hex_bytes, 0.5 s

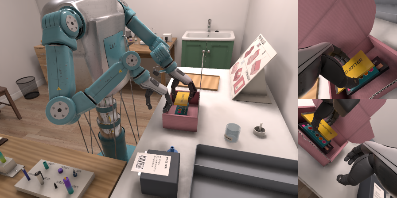R 10 420 648, -7 100 1, 98 7 -19, 44, tips 15 17 124, 21 76 125, 4 76 125. L 132 447 770, 0 100 -1, -96 0 27, 54, tips 15 -11 124, 21 -79 125, 4 -79 125. Base. Camera 553, -3 50 86, 100 6 0

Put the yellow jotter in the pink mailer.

8008008008008008008978008008008008008008008008007FC7FBA0D80080080097C800800800800800800800800800800800800
